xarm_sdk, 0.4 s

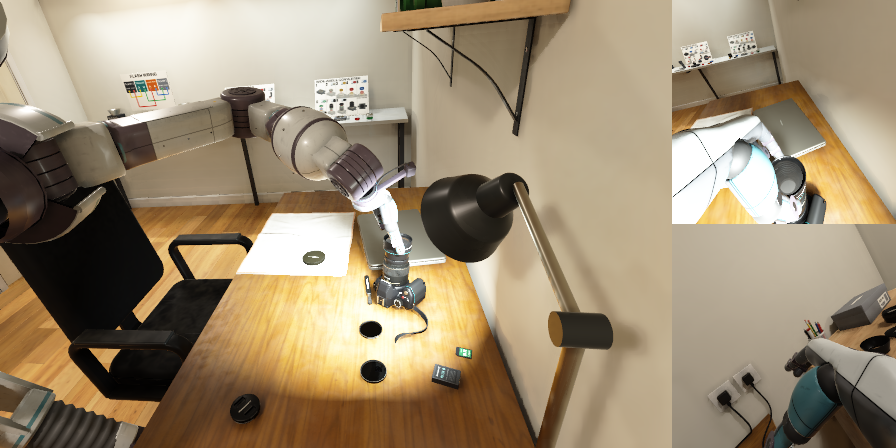R 460 -577 916, 88 32 -35, 39 -90 17, 119, tips 21 -14 152, 30 130 154, 6 130 155. L 771 243 906, 31 -13 -94, -12 -99 9, 42, tips 22 -16 153, 21 -99 154, 9 -56 78. Base. Camera 571 -462 1348, 7 88 -47, 99 -13 -9
right.set_servo_cartesian([460.4, -576.6, 916.2, 154.2, -67.0, 47.5])
right.set_gripper_position(850)
right.move_thumb(21.3, -13.6, 151.9)
right.move_index(29.9, 129.6, 153.6)
right.move_middle(5.8, 130.3, 154.5)
left.set_servo_cartesian([770.5, 243.5, 906.5, 174.3, -18.7, -4.9])
left.set_gripper_position(298)
left.move_thumb(22.0, -15.7, 153.1)
left.move_index(21.4, -99.5, 154.3)
left.move_middle(8.5, -56.2, 78.3)
base.move(0.0, 0.0, 0.0)

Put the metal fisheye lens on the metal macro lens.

right.set_servo_cartesian([460.2, -576.6, 916.5, 154.1, -67.1, 47.6])
right.move_thumb(21.2, -13.5, 151.9)
right.move_index(30.0, 129.5, 153.6)
left.set_servo_cartesian([769.8, 243.4, 906.7, 173.8, -19.6, -9.2])
left.set_gripper_position(191)
left.move_thumb(21.3, -27.7, 152.2)
left.move_index(22.7, -87.0, 153.4)
left.move_middle(8.5, -55.5, 78.9)
base.move(-0.1, -0.1, 0.0)
